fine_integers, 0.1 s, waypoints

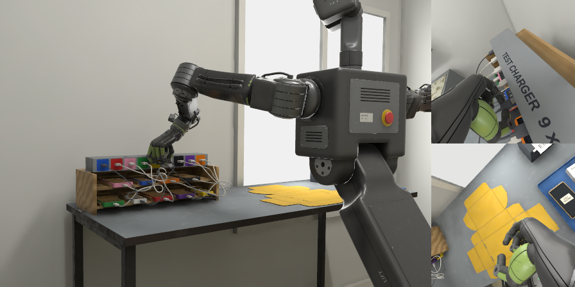R 471 -421 265, -3 91 -42, 55 -33 -77, 8, tips 17 30 107, 18 64 108, 6 44 74, -10 40 66, -21 39 59. L 584 359 152, 10 2 -99, 9 -100 -2, 5, tips 20 -32 107, 19 -58 109, 6 -46 62, -10 -43 56, -22 -42 50. Base. Camera -830 940 303, 86 -50 -5, -50 -87 1
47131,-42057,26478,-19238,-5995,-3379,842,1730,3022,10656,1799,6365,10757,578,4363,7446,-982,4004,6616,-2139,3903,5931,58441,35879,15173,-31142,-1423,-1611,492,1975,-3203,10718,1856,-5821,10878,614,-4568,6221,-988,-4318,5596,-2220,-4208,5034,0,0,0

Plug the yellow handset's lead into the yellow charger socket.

47161,-41996,26494,-19248,-5999,-3376,852,1732,3009,10656,1750,6317,10774,569,4381,7476,-987,4054,6535,-2091,3919,5908,58936,36055,15373,-31280,-1029,-1648,0,1906,-3952,10323,2013,-4919,10370,616,-4566,6230,-1016,-4363,5541,-2187,-4207,5028,0,0,2
